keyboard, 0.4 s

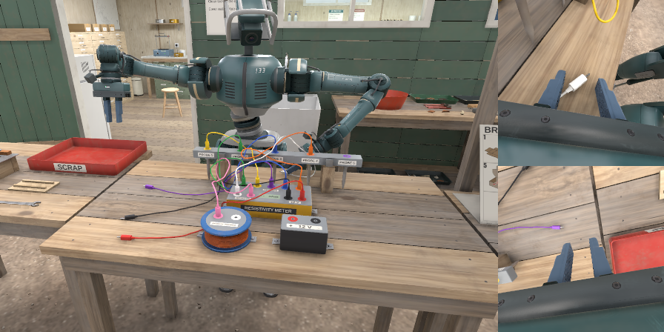R -462 285 1061, -2 99 -17, -99 1 15, 26. L 156 511 1157, -82 57 -5, -7 -1 100, 46. Base. Camera 539, 0 40 92, 100 0 0

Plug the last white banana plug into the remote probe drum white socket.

L> a3 f12
